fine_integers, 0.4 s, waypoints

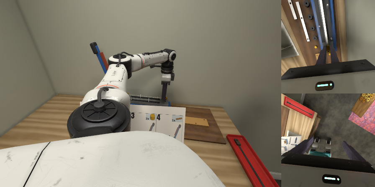R 434 -72 460, 0 0 -100, 0 -100 0, 128. L 347 707 129, 0 0 -100, 35 94 0, 16. Base. Head 80 32. Camera 86 88 564, 15 83 -53, 98 -18 0
43447,-7168,46022,-31415,1,-3,12800,34668,70735,12865,-5620,-30876,45,1552,0,0,0,13888,5596

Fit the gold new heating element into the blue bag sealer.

43467,-7202,46009,-31414,2,0,12800,34593,70713,11963,-5589,-30858,-27,0,-8,-10,-2,13883,5595
